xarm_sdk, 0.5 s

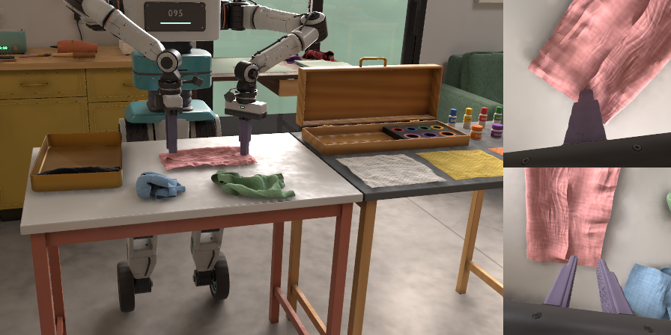R 462 -65 67, 0 1 -100, 100 2 0, 32. L 396 181 17, 0 0 -100, -70 -72 0, 0. Base. Camera 2111 -300 618, -90 27 -35, 27 96 3
right.set_servo_cartesian([462.5, -64.8, 66.9, 179.9, -0.4, 91.1])
right.set_gripper_position(212)
left.set_servo_cartesian([395.7, 181.0, 16.7, 179.9, 0.0, -44.3])
left.set_gripper_position(0)
base.move(0.0, 0.0, 0.0)

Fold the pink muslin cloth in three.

right.set_servo_cartesian([462.6, -64.8, 66.6, 179.9, -0.4, 91.1])
left.set_servo_cartesian([410.3, 194.4, 29.7, 180.3, 0.2, -51.7])
left.set_gripper_position(100)
